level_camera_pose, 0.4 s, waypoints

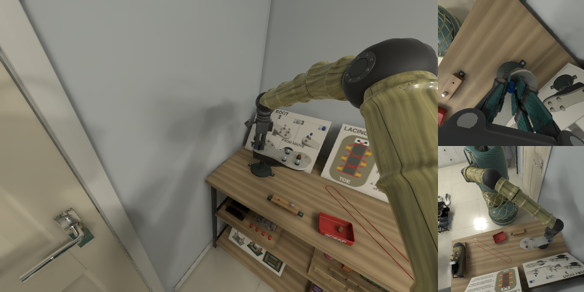R 209 497 740, 1 100 0, 24 0 97, 14. Camera 673, 0 56 83, 100 0 0
R552624435501600500524500597014

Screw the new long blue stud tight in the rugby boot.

R552624435501600500585499552028
